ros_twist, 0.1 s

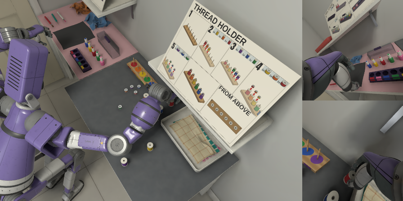R 624 -531 75, 4 -1 -100, 96 -28 4, 22, tips 15 28 124, 22 65 126, 4 64 125, -13 58 122. L 519 245 202, 34 3 -94, -94 -9 -34, 40, tips 15 -19 124, 21 -74 126, 4 -74 125, -13 -74 122. Base. Camera -9 -814 1081, 47 31 -83, 55 -84 0

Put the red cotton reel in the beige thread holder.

right_twist: {linear: {x: -0.002, y: 0.024, z: 0.046}, angular: {x: 0.00, y: 0.00, z: 0.00}}
right_gripper: {position: 0.008}
right_thumb: {thumb_x: 0.000, thumb_y: 0.000, thumb_z: 0.000}
right_index: {index_x: 0.000, index_y: 0.000, index_z: 0.000}
right_middle: {middle_x: 0.000, middle_y: 0.000, middle_z: 0.000}
right_ring: {ring_x: 0.000, ring_y: 0.000, ring_z: 0.000}
left_twist: {linear: {x: 0.000, y: 0.000, z: 0.000}, angular: {x: 0.00, y: 0.00, z: 0.00}}
left_gripper: {position: 0.040}
left_thumb: {thumb_x: 0.000, thumb_y: 0.000, thumb_z: 0.000}
left_index: {index_x: 0.000, index_y: 0.000, index_z: 0.000}
left_middle: {middle_x: 0.000, middle_y: 0.000, middle_z: 0.000}
left_ring: {ring_x: 0.000, ring_y: 0.000, ring_z: 0.000}
cmd_vel: {linear: {x: 0.000, y: 0.000}, angular: {z: 0.00}}
